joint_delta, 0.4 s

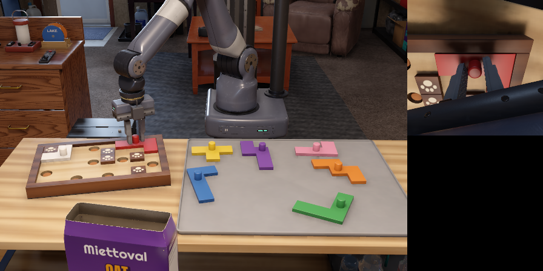R joints 40 37 86 0 56 111, 410 -300 907, 0 0 -100, -48 88 0, 27. Torso joints 479. Base. Camera 1685 -47 1548, -90 -4 -44, -4 100 -1

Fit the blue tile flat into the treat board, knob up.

R464470482504544514509 B500500500
